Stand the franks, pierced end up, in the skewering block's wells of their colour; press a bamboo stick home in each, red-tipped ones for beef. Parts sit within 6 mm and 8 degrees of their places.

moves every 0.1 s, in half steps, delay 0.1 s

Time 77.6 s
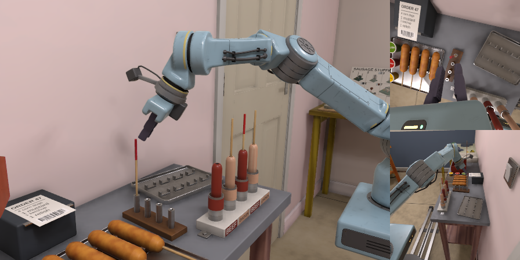C514 R474550431449586507514501599020e563510480

hold
hold
hold
R493514501
R484528503
R478538502
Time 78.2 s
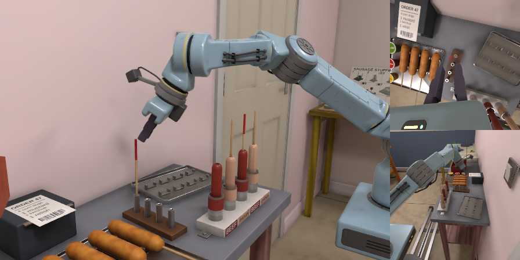C514 R473552431449586507514501599020e561512480

R479536499
R482530497
R486522496500500500494
R492512494
R496504493
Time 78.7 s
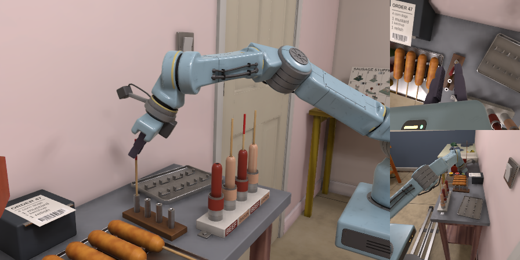C514 R468560431450586507514501599018e558517477

hold
hold
R500500500500500500486
hold
hold
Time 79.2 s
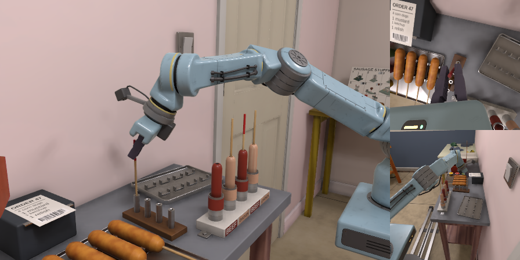C514 R468560430449586507514501599004e558518477

hold
hold
hold
R500492500
R500482500
R502468499
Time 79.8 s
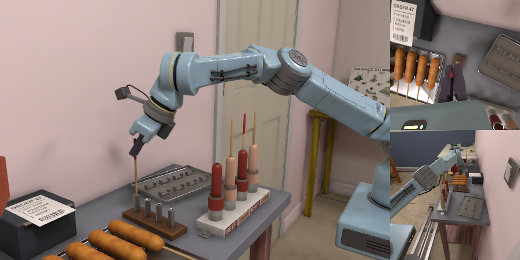C514 R468558430449586507514501599003e558517476

R500458500
R500444500
R502432499
R517430496
R538436492500498500500e521466506
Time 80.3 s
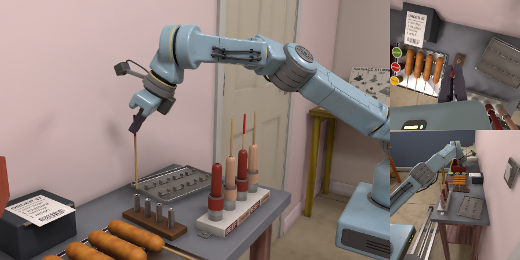C514 R469543430449586506514501599003e561513472

R556442490
R567448486500498500500
R577454483500496500500
R581460482499496498500
R584466482500496497500
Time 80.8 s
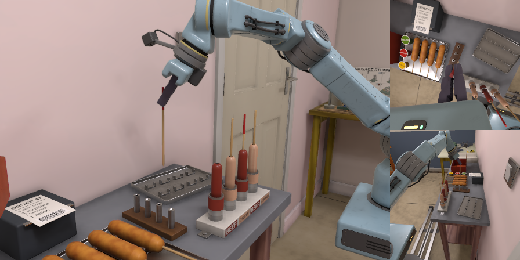C514 R490528425449586505510501599003e572498479

R586470481500496497500
R580476483e545456520
R571480485500498500500
R559486487500496500500
R546492490
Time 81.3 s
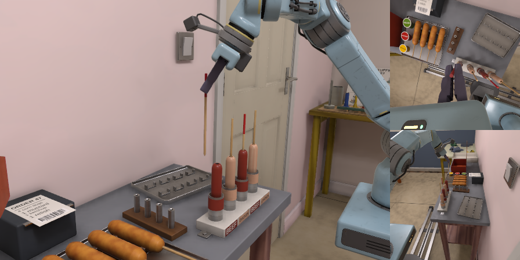C514 R508523421449586503507501600003e585486484

R525500495
R507506499
R500506500
hold
hold
